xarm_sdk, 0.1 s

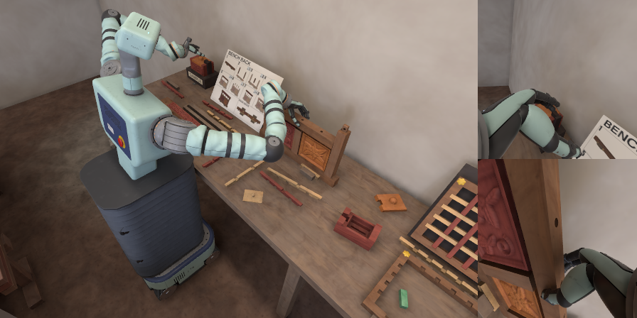R 603 -340 219, 0 -65 -76, 100 0 -1, 30, tips 14 18 104, 21 61 105, 6 61 105. L 562 339 301, 83 -23 -50, -26 -96 0, 70, tips 13 2 104, 20 -80 105, 6 -80 105. Base. Camera -235 -897 1001, 45 53 -72, 76 -66 0
right.set_servo_cartesian([602.6, -339.6, 218.9, -179.3, 40.2, 90.8])
right.set_gripper_position(320)
right.move_thumb(13.9, 17.8, 104.4)
right.move_index(20.6, 60.8, 105.0)
right.move_middle(6.0, 60.8, 105.0)
left.set_servo_cartesian([562.1, 338.5, 300.7, 179.9, -59.9, -15.2])
left.set_gripper_position(734)
left.move_thumb(12.8, 1.8, 104.3)
left.move_index(20.0, -80.4, 105.5)
left.move_middle(5.6, -80.2, 105.3)
base.move(0.0, 0.0, 0.0)

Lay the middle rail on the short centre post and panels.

right.set_servo_cartesian([602.4, -338.4, 216.2, -179.3, 40.3, 90.7])
right.set_gripper_position(164)
right.move_thumb(15.1, 40.9, 97.4)
right.move_index(19.0, 48.8, 102.1)
right.move_middle(5.5, 50.5, 102.0)
left.set_servo_cartesian([561.4, 338.9, 301.1, 179.8, -60.0, -15.1])
left.set_gripper_position(735)
left.move_thumb(12.9, 1.5, 104.3)
left.move_index(20.0, -80.4, 105.4)
left.move_middle(5.6, -80.8, 105.3)
base.move(0.1, -0.1, 0.0)
